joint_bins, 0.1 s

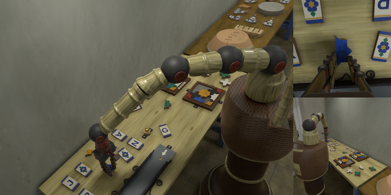R joints -33 74 0 54 0 52 55, 698 437 895, -1 0 -100, -37 -93 1, 28. Torso joints 391. Base. Camera 252 1015 1963, 26 -70 -67, -96 -28 -8

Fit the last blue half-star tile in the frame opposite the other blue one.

131 113 133 146 128 121 143 42 128 128 128 128
